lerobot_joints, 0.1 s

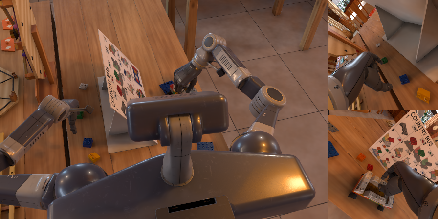R joints 30 79 -72 47 107 -90 -91, 584 -170 104, 9 3 -100, -27 96 0, 3, tips 15 33 124, 16 59 125, 6 43 73, -10 40 65, -21 39 59. L joints 66 90 -95 103 68 -53 35, 523 258 112, 0 0 -100, -98 18 0, 48, tips 15 -3 124, 15 -90 125, 6 -43 74, -10 -40 66, -21 -39 59. Torso joints 486. Base. Camera -319 101 1129, 63 -13 -77, -21 -98 0
{"right_j1.pos": 30.0, "right_j2.pos": 78.6, "right_j3.pos": -72.2, "right_j4.pos": 47.0, "right_j5.pos": 106.7, "right_j6.pos": -90.5, "right_j7.pos": -91.4, "right_grip.pos": 3, "right_thumb_x.pos": 15.3, "right_thumb_y.pos": 32.8, "right_thumb_z.pos": 123.8, "right_index_x.pos": 15.9, "right_index_y.pos": 58.8, "right_index_z.pos": 125.3, "right_middle_x.pos": 6.4, "right_middle_y.pos": 43.3, "right_middle_z.pos": 72.7, "right_ring_x.pos": -10.0, "right_ring_y.pos": 39.8, "right_ring_z.pos": 65.0, "right_little_x.pos": -21.3, "right_little_y.pos": 38.9, "right_little_z.pos": 58.7, "left_j1.pos": 65.5, "left_j2.pos": 89.6, "left_j3.pos": -95.2, "left_j4.pos": 103.2, "left_j5.pos": 67.8, "left_j6.pos": -53.0, "left_j7.pos": 35.3, "left_grip.pos": 50, "left_thumb_x.pos": 15.1, "left_thumb_y.pos": -3.2, "left_thumb_z.pos": 124.5, "left_index_x.pos": 14.9, "left_index_y.pos": -90.0, "left_index_z.pos": 125.3, "left_middle_x.pos": 6.3, "left_middle_y.pos": -43.2, "left_middle_z.pos": 74.0, "left_ring_x.pos": -9.8, "left_ring_y.pos": -40.3, "left_ring_z.pos": 65.5, "left_little_x.pos": -21.1, "left_little_y.pos": -38.9, "left_little_z.pos": 59.4, "t1.pos": 485.7, "forward.pos": 0.0, "left.pos": 0.0, "turn_left.pos": 0.0}

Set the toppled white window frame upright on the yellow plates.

{"right_j1.pos": 29.7, "right_j2.pos": 78.9, "right_j3.pos": -72.1, "right_j4.pos": 46.6, "right_j5.pos": 106.8, "right_j6.pos": -90.7, "right_j7.pos": -91.4, "right_grip.pos": 0, "right_thumb_x.pos": 17.1, "right_thumb_y.pos": 51.8, "right_thumb_z.pos": 117.1, "right_index_x.pos": 18.9, "right_index_y.pos": 41.7, "right_index_z.pos": 117.5, "right_middle_x.pos": 6.5, "right_middle_y.pos": 43.3, "right_middle_z.pos": 69.7, "right_ring_x.pos": -10.0, "right_ring_y.pos": 39.9, "right_ring_z.pos": 62.7, "right_little_x.pos": -20.3, "right_little_y.pos": 39.9, "right_little_z.pos": 55.8, "left_j1.pos": 65.5, "left_j2.pos": 89.6, "left_j3.pos": -95.2, "left_j4.pos": 103.1, "left_j5.pos": 67.8, "left_j6.pos": -53.0, "left_j7.pos": 35.3, "left_grip.pos": 51, "left_thumb_x.pos": 15.1, "left_thumb_y.pos": -3.4, "left_thumb_z.pos": 124.5, "left_index_x.pos": 14.9, "left_index_y.pos": -90.2, "left_index_z.pos": 125.3, "left_middle_x.pos": 6.4, "left_middle_y.pos": -43.2, "left_middle_z.pos": 73.3, "left_ring_x.pos": -9.9, "left_ring_y.pos": -40.3, "left_ring_z.pos": 65.4, "left_little_x.pos": -20.5, "left_little_y.pos": -39.0, "left_little_z.pos": 58.6, "t1.pos": 485.7, "forward.pos": -0.1, "left.pos": -0.2, "turn_left.pos": 0.0}
